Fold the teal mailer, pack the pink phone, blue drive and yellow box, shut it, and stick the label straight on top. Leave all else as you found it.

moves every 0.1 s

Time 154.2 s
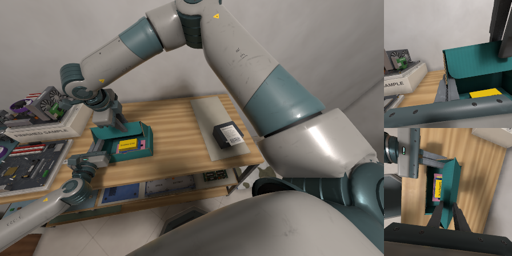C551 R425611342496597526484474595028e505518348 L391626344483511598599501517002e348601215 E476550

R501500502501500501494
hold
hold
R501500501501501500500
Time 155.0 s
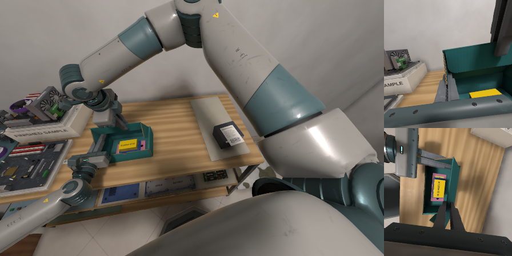C551 R425611343496596527484472595011e504517347 L391626343484510598599501516002e348601214 E476550

R501501499499500501508
hold
hold
R501499501500501500497
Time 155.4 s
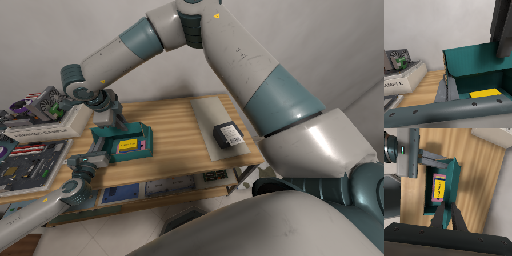C551 R425612342495596527484473595020e505517348 L391626344484511598599501516002e348601214 E476550

hold
hold
R501499499500500500500 L501499499500500500500
R501499500500500500505
hold
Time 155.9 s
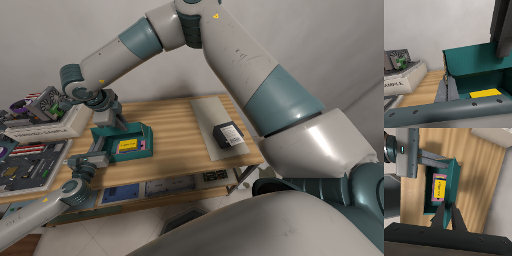C551 R425611342496596526484473595024e505518347 L391626343484511598599501516002e348601214 E476550

R501499500501501501500
R501499501501501501496
hold
hold
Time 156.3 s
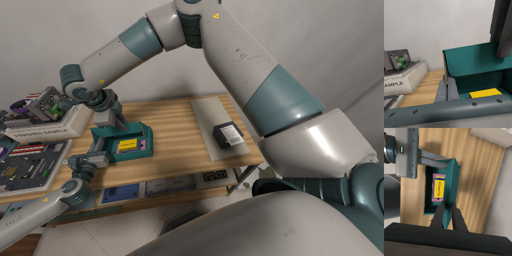C551 R425611342496596527485473595020e505517347 L391626344484511598599501516002e348601214 E476550

hold
hold
hold
L502499499501500500514
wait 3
